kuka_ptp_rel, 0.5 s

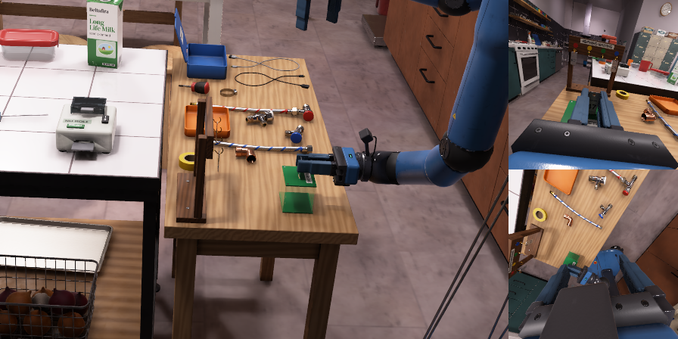R joints -28 57 59 0 -115 28, 633 79 370, 0 0 -100, 0 -100 0, 94. L joints -29 0 60 -95 -81 -60, 482 242 108, 64 77 0, 77 -64 -1, 20. Torso joints 845. Camera -624 1526 1006, 61 -63 -48, -68 -73 9

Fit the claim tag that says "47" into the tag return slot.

L: PTP_REL {A1 0.09, A2 1.66, A3 -4.63, A4 -0.51, A5 -0.22, A6 2.99}
L: GRIP(13.6)
